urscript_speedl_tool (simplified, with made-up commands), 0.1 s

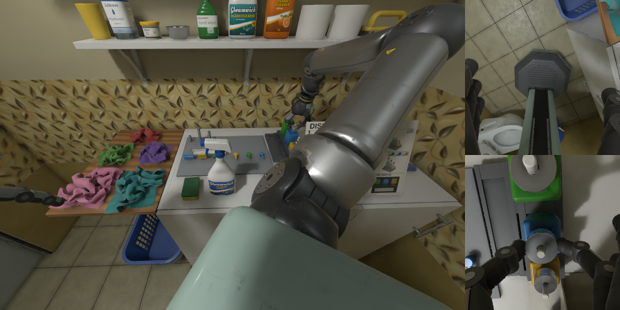R 312 418 669, 1 98 18, 100 -2 5, 29, tips 0 -25 145, 23 79 145, 0 21 146, -23 84 143. L -392 277 102, 0 100 0, 49 0 87, 126, tips 0 76 145, 23 -74 147, 0 -74 147, -23 -74 147. Base. Head -61 42. Camera 1408, 0 68 74, 100 0 0

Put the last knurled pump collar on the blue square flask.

right: speedl(in_tool([-0.010, 0.009, 0.007, -0.18, -0.03, 0.94]), a=5)
right: rq_move(228)
right: set_thumb([0.000, 0.000, 0.000])
right: set_index([0.000, 0.000, 0.000])
right: set_middle([0.000, 0.000, 0.000])
right: set_ring([0.000, 0.000, 0.000])
left: speedl(in_tool([0.000, 0.000, 0.000, 0.00, 0.00, 0.00]), a=5)
left: rq_move(0)
left: set_thumb([0.000, 0.000, 0.000])
left: set_index([0.000, 0.000, 0.000])
left: set_middle([0.000, 0.000, 0.000])
left: set_ring([0.000, 0.000, 0.000])
set_base([0.000, 0.000, 0.00])
set_head([0.00, 0.00])
